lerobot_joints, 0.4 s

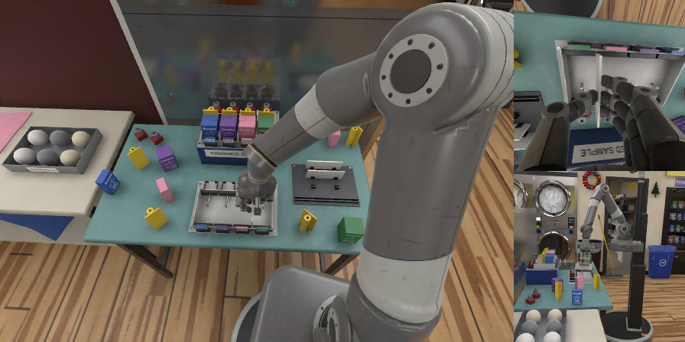R joints -11 27 32 131 -34 25 -44, 374 291 958, 4 13 -99, -23 97 12, 0, tips 0 -13 176, 30 9 178, 0 9 178, -30 10 178. Torso joints 847. Base. Head 15 56. Camera 9 176 1704, 54 15 -83, 27 -96 0
{"j1.pos": -11.2, "j2.pos": 27.5, "j3.pos": 32.0, "j4.pos": 130.7, "j5.pos": -34.4, "j6.pos": 24.6, "j7.pos": -43.8, "grip.pos": 0, "thumb_x.pos": 0.0, "thumb_y.pos": -12.7, "thumb_z.pos": 175.7, "index_x.pos": 30.3, "index_y.pos": 8.6, "index_z.pos": 178.1, "middle_x.pos": 0.0, "middle_y.pos": 9.1, "middle_z.pos": 178.5, "ring_x.pos": -30.3, "ring_y.pos": 10.2, "ring_z.pos": 177.7, "t1.pos": 846.8, "forward.pos": 0.0, "left.pos": 0.0, "turn_left.pos": 0.0, "pan.pos": 15.5, "tilt.pos": 56.0}

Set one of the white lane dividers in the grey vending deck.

{"j1.pos": -12.4, "j2.pos": 27.6, "j3.pos": 30.7, "j4.pos": 131.1, "j5.pos": -35.2, "j6.pos": 23.5, "j7.pos": -42.4, "grip.pos": 0, "thumb_x.pos": 0.0, "thumb_y.pos": 1.3, "thumb_z.pos": 169.6, "index_x.pos": 30.3, "index_y.pos": 0.5, "index_z.pos": 174.3, "middle_x.pos": 0.0, "middle_y.pos": 0.3, "middle_z.pos": 174.7, "ring_x.pos": -30.3, "ring_y.pos": 4.1, "ring_z.pos": 175.1, "t1.pos": 846.8, "forward.pos": 0.0, "left.pos": 0.0, "turn_left.pos": 0.0, "pan.pos": 15.4, "tilt.pos": 56.0}
